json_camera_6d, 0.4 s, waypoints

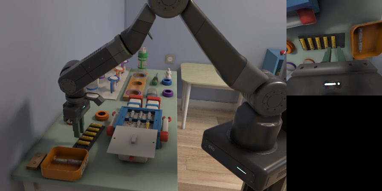R -230 131 894, -5 90 44, -22 42 -88, 20. Base. Camera 585, 4 -89 -45
{"arm": {"position": [-0.230, 0.131, 0.894], "rotation": [0.975, 0.137, -0.174, -0.216, 0.422, -0.880], "gripper": 0.020}, "base": [0.000, 0.000, 0.000]}

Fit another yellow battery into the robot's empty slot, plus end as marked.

{"arm": {"position": [-0.220, 0.168, 0.911], "rotation": [0.972, 0.141, -0.188, -0.231, 0.428, -0.874], "gripper": 0.020}, "base": [0.000, 0.000, 0.000]}
